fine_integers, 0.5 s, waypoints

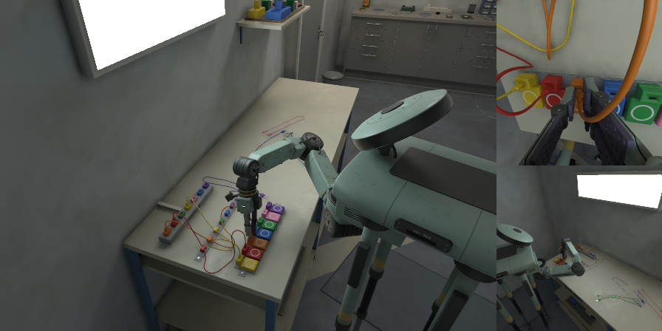R 495 178 919, -19 16 -97, 29 -93 -21, 10. Base. Camera -64 833 1810, 53 -62 -57, -76 -65 -1
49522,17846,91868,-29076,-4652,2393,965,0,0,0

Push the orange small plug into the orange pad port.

49101,18049,91726,-30892,-4865,-42,47,8,-8,-1
